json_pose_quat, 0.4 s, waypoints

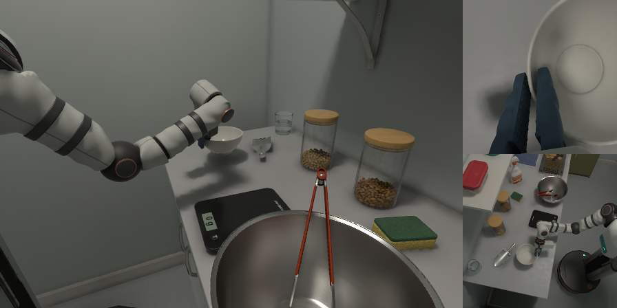R 526 -13 87, 22 50 -84, 97 0 25, 12. Camera 159 -681 390, 52 74 -42, 81 -59 -3
{"arm": {"position": [0.526, -0.013, 0.087], "rotation": [0.093, -0.655, -0.700, -0.268], "gripper": 0.012}}

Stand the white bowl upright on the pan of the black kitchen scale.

{"arm": {"position": [0.498, -0.106, 0.093], "rotation": [0.035, -0.784, -0.550, -0.285], "gripper": 0.000}}
